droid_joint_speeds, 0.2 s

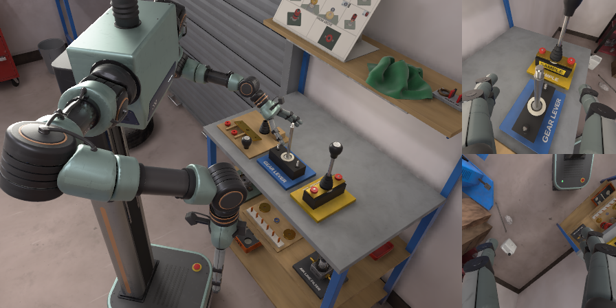R joints -17 112 121 -80 64 122, 394 -408 380, 0 0 -100, 0 100 0, 126, tips 0 -75 146, 12 74 147, -12 74 147. L joints -19 33 109 47 -35 70, 503 301 200, 76 -29 -58, -36 -93 0, 126, tips 0 73 146, 12 -72 147, -12 -72 147. Torso joints 941. Base. Camera 495 -892 1152, -13 72 -68, 98 20 2

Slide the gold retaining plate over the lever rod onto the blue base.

[0.00, 0.01, 0.00, 0.00, 0.00, 0.00, 0.00, 0.000, 0.000, 0.000, 0.000, 0.000, 0.000, 0.000, 0.000, 0.000, 0.00, 0.00, 0.00, 0.00, 0.00, 0.00, 0.00, 0.000, 0.008, 0.000, 0.000, 0.000, 0.000, 0.000, 0.000, 0.000, 0.000, 0.000, 0.000, 0.00]
